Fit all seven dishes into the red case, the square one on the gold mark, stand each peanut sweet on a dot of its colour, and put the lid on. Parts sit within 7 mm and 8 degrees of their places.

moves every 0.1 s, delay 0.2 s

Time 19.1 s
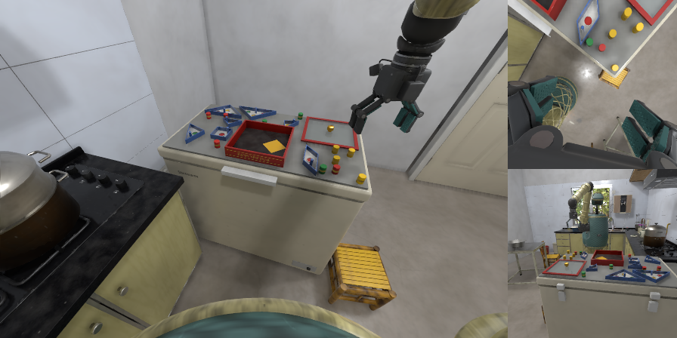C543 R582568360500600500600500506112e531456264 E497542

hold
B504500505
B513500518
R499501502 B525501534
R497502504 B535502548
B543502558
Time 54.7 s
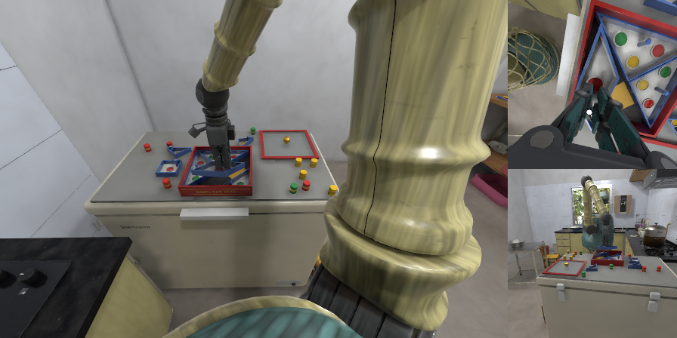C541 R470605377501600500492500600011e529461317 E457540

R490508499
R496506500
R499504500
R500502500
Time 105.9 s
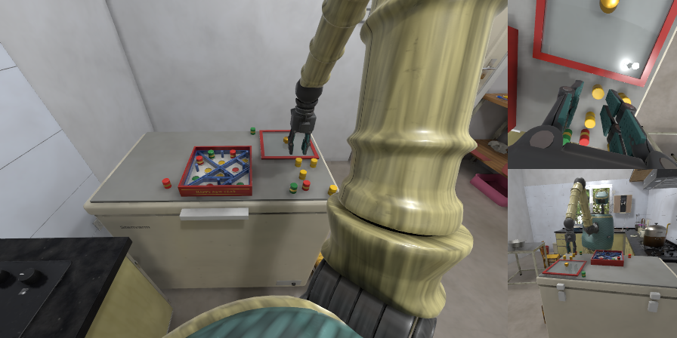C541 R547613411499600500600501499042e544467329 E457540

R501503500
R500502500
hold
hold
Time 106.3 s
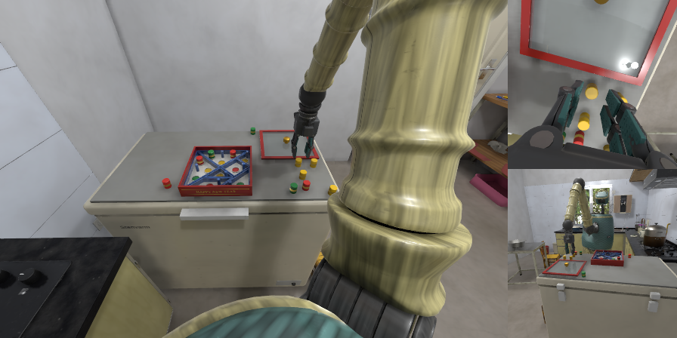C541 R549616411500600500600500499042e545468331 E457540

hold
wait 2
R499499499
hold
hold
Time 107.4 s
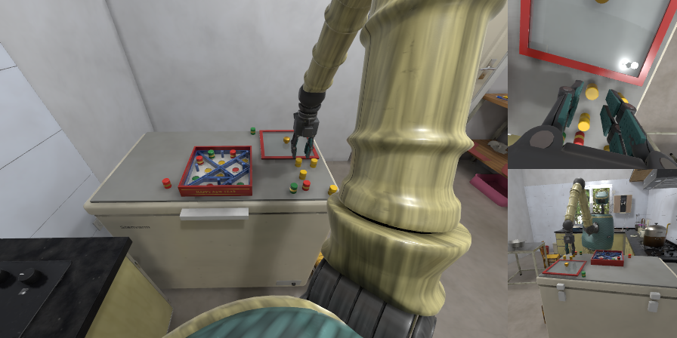C541 R549617410500600500600500499042e545468331 E457540

R500512499
R499507499
R499503499
hold
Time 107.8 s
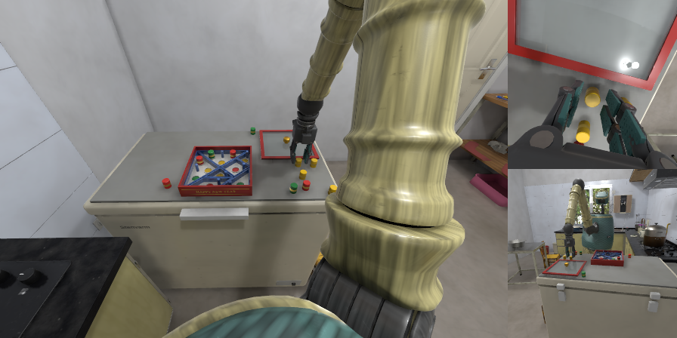C541 R549624410500600500600500499042e545471336 E457540

hold
R500500500501500500480
hold
hold
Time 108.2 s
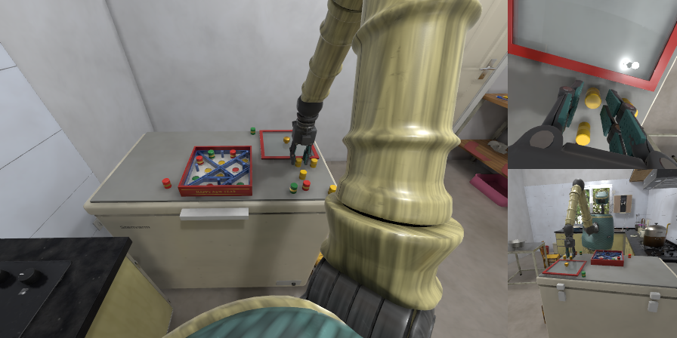C541 R548625410500600500600500499041e545471336 E457540

hold
hold
hold
R499487499
R498473499
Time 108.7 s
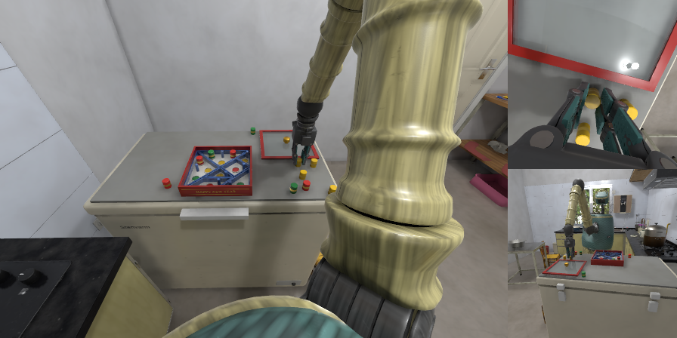C541 R549625410500600501600500499023e545471336 E457540

R494459499
R487454499
R469462500
R452475501
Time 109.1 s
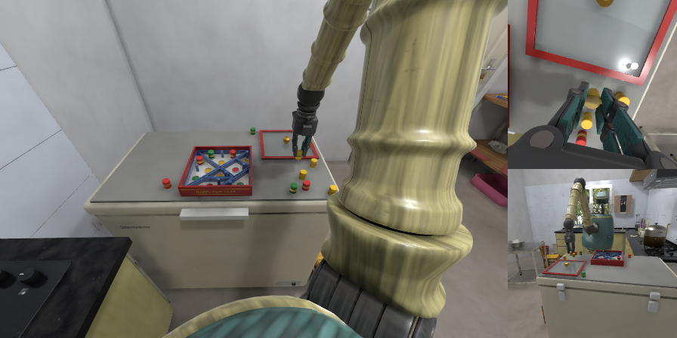C541 R547612410500600501600500499023e544467329 E457540

R442488501
R440497500499500500500
R440500500
R440501500
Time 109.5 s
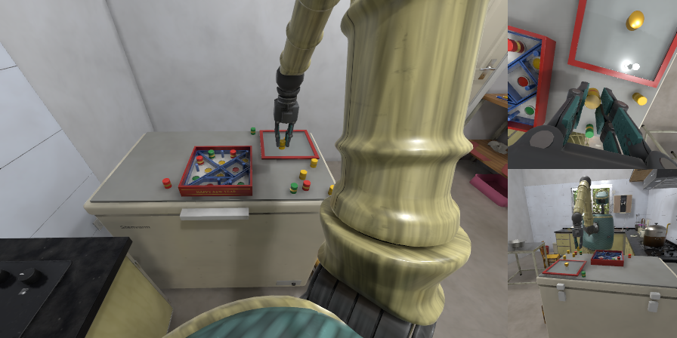C541 R522602410500600501600500499023e528463321 E457540

R439501500
R439501500
R439501501
R440502500
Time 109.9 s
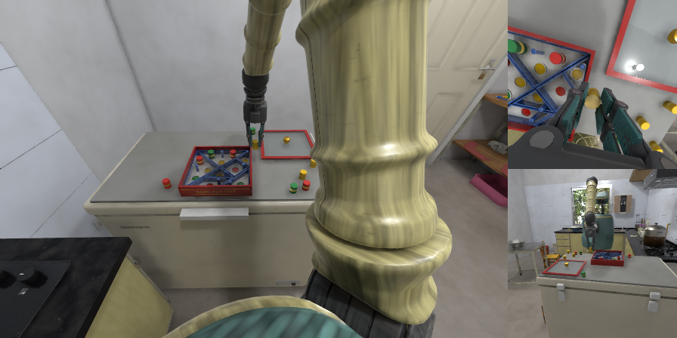C541 R496602410501600500600500499023e511466320 E457540

R445507500
R454512500
R468514501
R481513501
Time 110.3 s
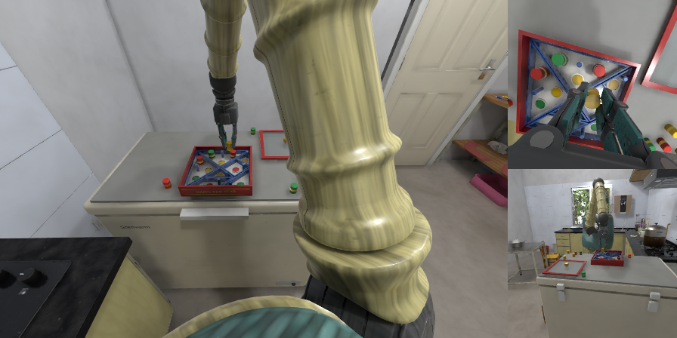C541 R472605410501600500600499499023e497470321 E457540

R491510500
R496506500
R499504500
hold
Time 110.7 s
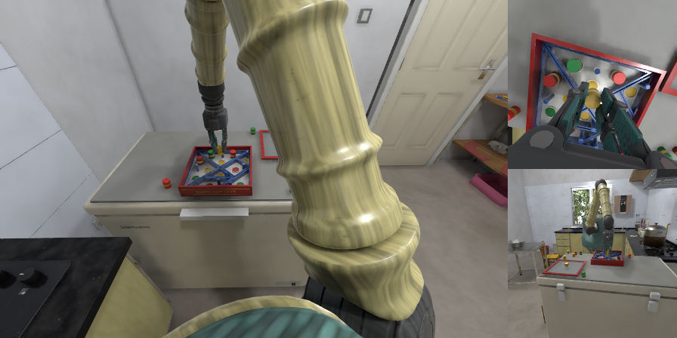C541 R466610411500600500600500499023e493473323 E457540

R500501499
hold
R500500500
hold
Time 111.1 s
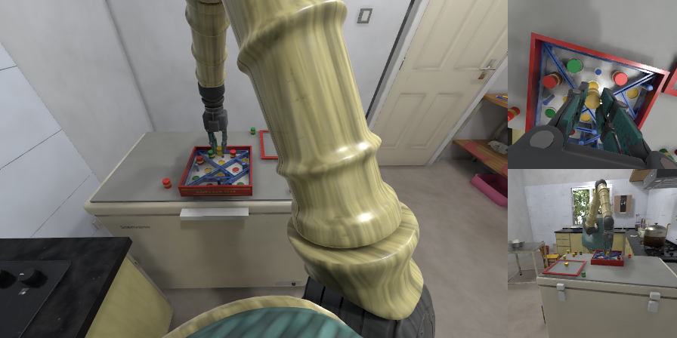C541 R466611410500600500600500499023e493473324 E457540

hold
hold
R500504500
R500509500
R500515500
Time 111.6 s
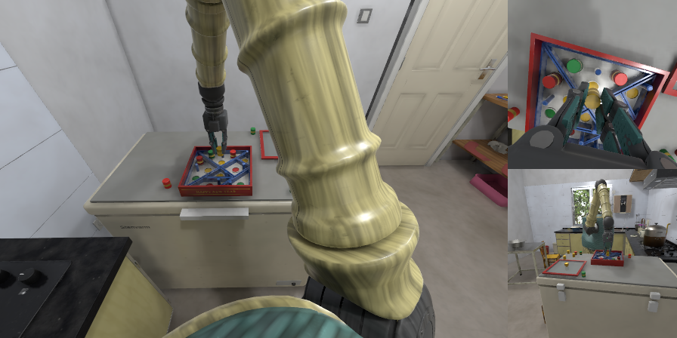C541 R466611411500600500600500499023e493473324 E457540

R500519500
R500517499
R500513500
R500509499
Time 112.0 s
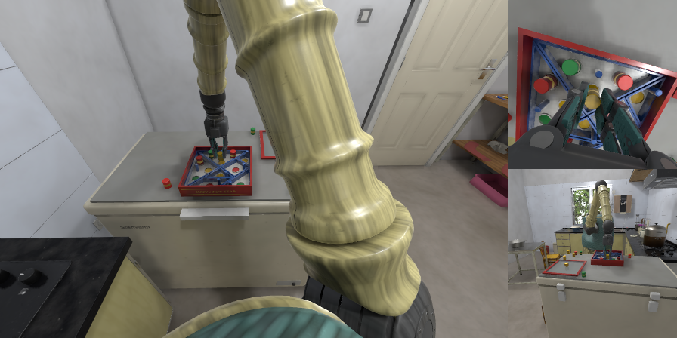C541 R466618411500600500600500499023e492476327 E457540

R500506499
hold
R500500500500500500508
hold
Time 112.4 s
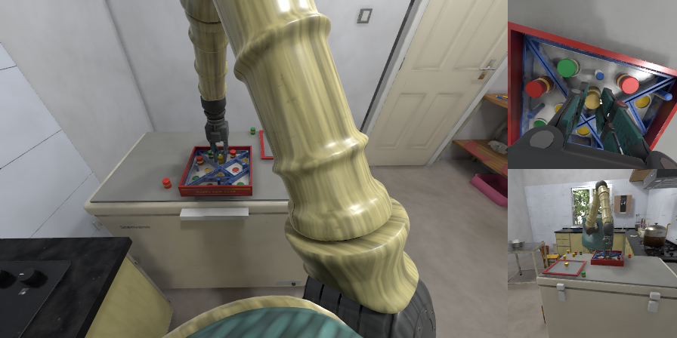C541 R466622411500600500600500499023e491477330 E457540

R500500500
hold
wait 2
R500487500
R501475503500500500510
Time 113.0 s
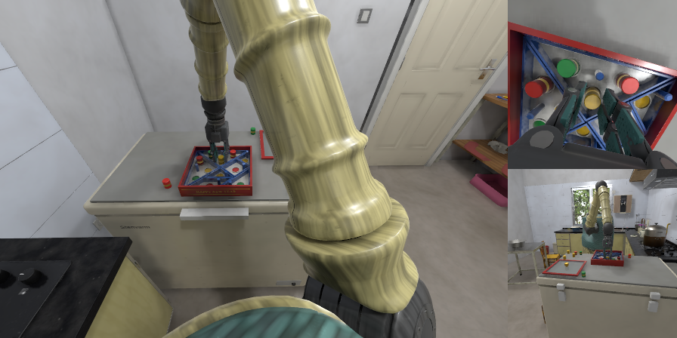C541 R466622411500600500600500499031e491478330 E457540

R508468516
R515471532
R520483545
R524495552
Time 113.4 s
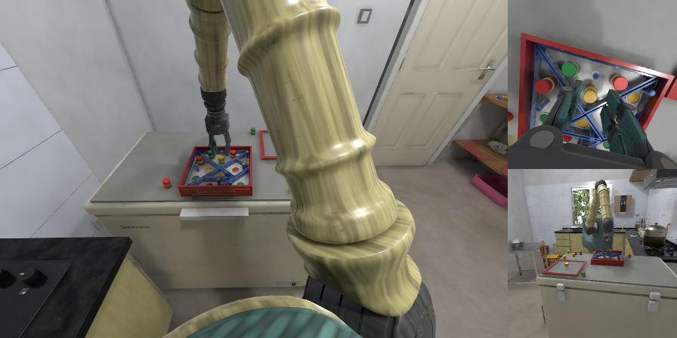C541 R469611416500600501600500499041e496475329 E457540

R525500554
R524501553
R525501553
R525501554
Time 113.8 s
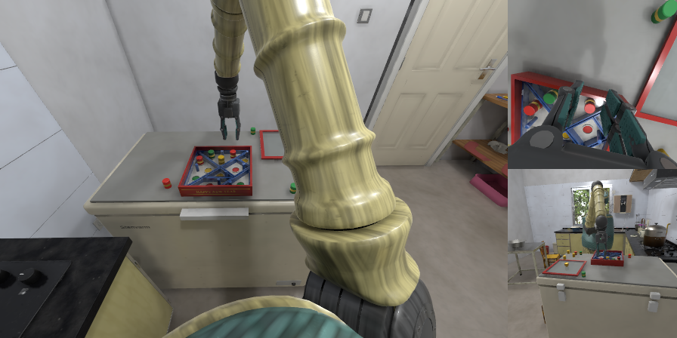C541 R479608438500600500600500499041e502482344 E457540

R525501554
R524502553
R523504551
R521507547
